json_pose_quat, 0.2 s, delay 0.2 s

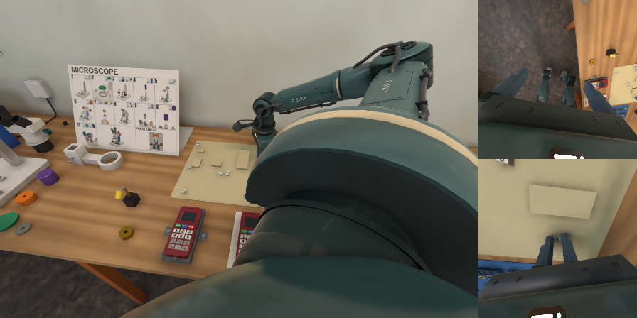R 294 -550 801, 0 0 -100, 70 -71 -1, 18. L 471 96 1120, 0 0 -100, 0 -100 0, 110. Base. Head -57 43. Camera 75 -69 1285, 40 -61 -68, -84 -55 0
{"right": {"position": [0.294, -0.550, 0.801], "rotation": [0.002, -0.926, -0.378, 0.001], "gripper": 0.018}, "left": {"position": [0.471, 0.096, 1.120], "rotation": [0.000, -1.000, 0.000, 0.000], "gripper": 0.110}, "base": [0.000, 0.000, 0.000], "head": [-0.994, 0.751]}

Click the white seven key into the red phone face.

{"right": {"position": [0.293, -0.550, 0.809], "rotation": [0.000, -0.925, -0.380, 0.001], "gripper": 0.009}, "head": [-0.992, 0.750]}
